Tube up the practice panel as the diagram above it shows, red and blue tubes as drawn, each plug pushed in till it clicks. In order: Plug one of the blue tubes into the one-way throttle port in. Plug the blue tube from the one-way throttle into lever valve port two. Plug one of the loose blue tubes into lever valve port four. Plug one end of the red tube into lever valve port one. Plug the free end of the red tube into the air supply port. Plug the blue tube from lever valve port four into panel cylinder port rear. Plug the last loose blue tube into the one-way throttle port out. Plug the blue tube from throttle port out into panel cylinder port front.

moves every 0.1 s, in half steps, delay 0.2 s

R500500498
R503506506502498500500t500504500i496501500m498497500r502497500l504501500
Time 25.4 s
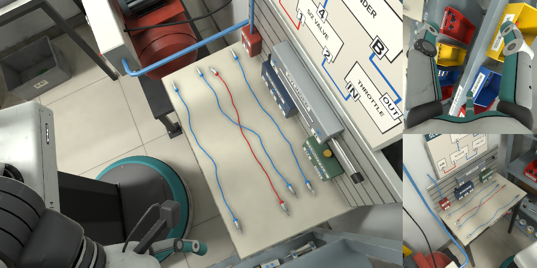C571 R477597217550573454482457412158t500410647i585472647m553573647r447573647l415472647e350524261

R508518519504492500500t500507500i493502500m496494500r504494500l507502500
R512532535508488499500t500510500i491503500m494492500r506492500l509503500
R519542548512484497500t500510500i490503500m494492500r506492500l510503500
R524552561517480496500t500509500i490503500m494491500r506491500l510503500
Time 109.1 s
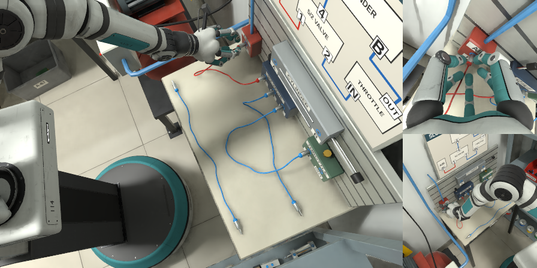C571 R492690377571562532521524405031t500475646i524493646m515520647r487516642l474498643e411565315

R514492425500524498500r500501501
R519490409500532498500i499500500
R520492402500536496500
R520492398501536494500t500501500m499499500r501499500l501500500
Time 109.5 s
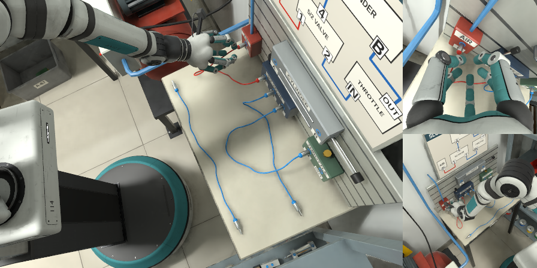C571 R491686366575561525512525404034t500475646i524493646m515520647r486520646l476492647e409559312

R523492396501536494500t500502499i497501499m498497498r502497498l504501498
R523490396500536496500t500505498i493502497m495493497r505493497l508503497
R522492398498536496500t500502500i498500500m499499500r501498500l502500500
R524492398498538496500t500502499i497501499m498498499r502497499l503501499
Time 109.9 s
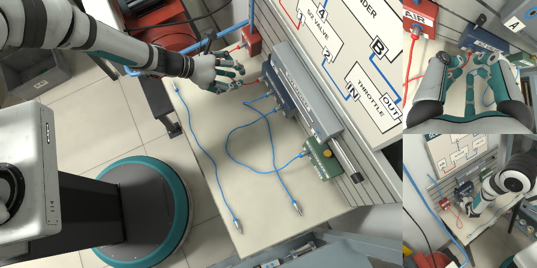C571 R496684344581559505488525404032t500476646i523493646m514519646r486520646l477493646e411557308

R524492398498536498500t500498502i503499502m502502502r498502502l497499502
R524490398500534500500t500501501i500500501m500500501r500500501l500500501
R526492398502534502500t500502500i497501499m498497499r502497499l503501499
R528492398501534506500t500501500i500500501m500500501r500500501l500500501
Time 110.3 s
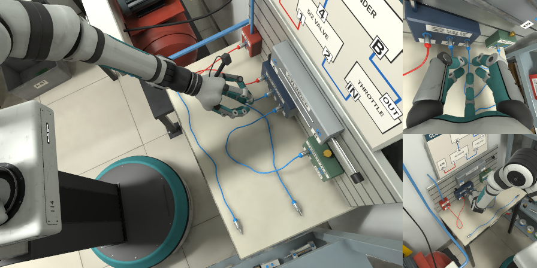C571 R502683322580557483463525410025t500478645i519494645m512516645r488516645l481494645e415557303

R528496398503534508500t500502499i498501499m498498499r502498499l502501499
R528502398503534508500t500500501i501500501m501501501r499501501l499500501
R532510401505534509500
R538518403507534511500
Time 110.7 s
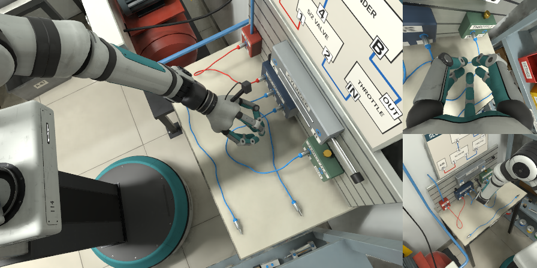C571 R508682300572561466442525423024t500479646i519494646m512516646r488516646l481494646e419556295

R541530410509534511500
R544544420509534509500
R545554434505532507500
R543560450504530504500
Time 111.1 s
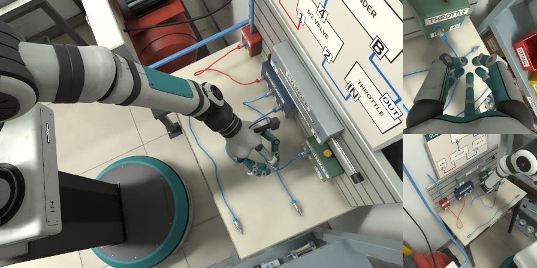C571 R516687279556568452422523441024t500479647i520494647m512516646r488516646l481494647e427560287

R535556467504524502500
R526544479502518500500
R518528486500510500500
R511516493500506500500
